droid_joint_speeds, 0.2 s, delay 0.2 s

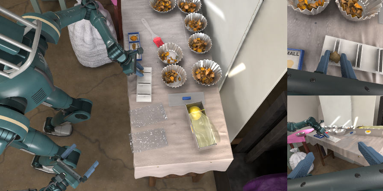R joints -38 51 29 128 -44 50 -82, 340 -237 150, 46 89 -7, 89 -46 7, 110. L joints 42 55 -54 120 -145 83 64, 483 256 22, 54 8 -84, 15 -99 0, 27. Torso joints 245. Base. Camera 620 -572 1471, -6 43 -90, 99 17 1

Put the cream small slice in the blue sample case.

[0.00, 0.00, 0.00, 0.00, 0.00, 0.00, 0.00, 0.00, 0.09, 0.13, 0.10, 0.11, 0.22, 0.04, -0.12, 0.79, 0.001, 0.000, 0.000, 0.00]
